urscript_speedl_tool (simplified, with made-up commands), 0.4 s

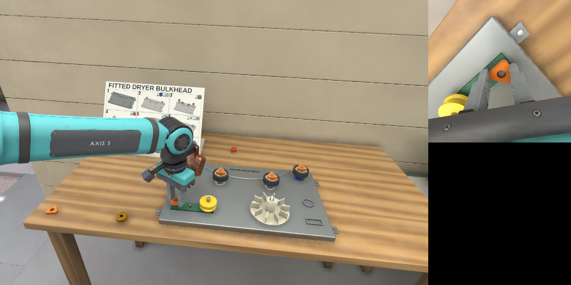R -95 545 583, 0 100 0, -81 0 58, 28. Camera 595, 2 50 86, 100 -4 0

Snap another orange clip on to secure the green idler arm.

speedl(in_tool([0.000, 0.000, 0.051, 0.00, 0.00, 0.00]), a=5)
rq_move(212)
